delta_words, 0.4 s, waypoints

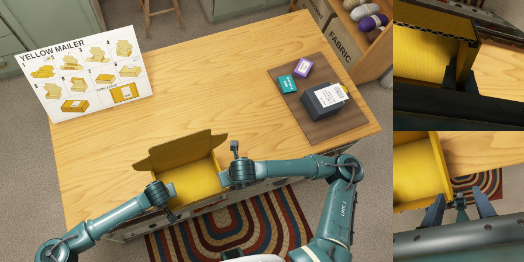R 120 994 248, -1 99 17, 94 -5 34, 49. L -129 1086 204, -8 98 17, -94 -2 -34, 9. Base. Camera 1139, 0 92 38, 100 0 0

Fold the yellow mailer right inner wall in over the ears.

R right 1 tipaway 0 L right 1 tipaway 0 close 9 B506446519
